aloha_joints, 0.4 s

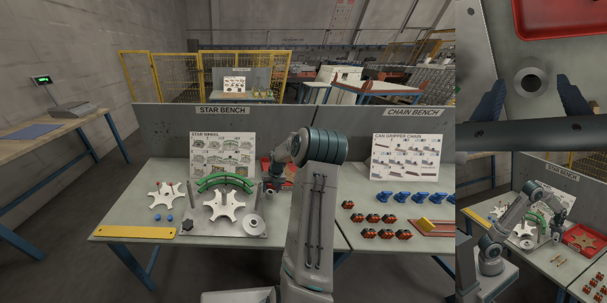R joints 21 36 9 100 -8 45 -2, 569 -130 47, 0 0 -100, -10 -99 0, 62. Torso joints 520. Base. Camera 12 144 688, 83 -6 -56, -7 -100 0
[0.368, 0.630, 0.158, 1.741, -0.132, 0.777, -0.042, 0.57, 0.520, 0.000, 0.000, 0.000]

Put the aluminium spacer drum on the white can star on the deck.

[0.363, 0.656, 0.151, 1.749, -0.137, 0.742, -0.037, 0.57, 0.520, 0.000, 0.000, 0.000]
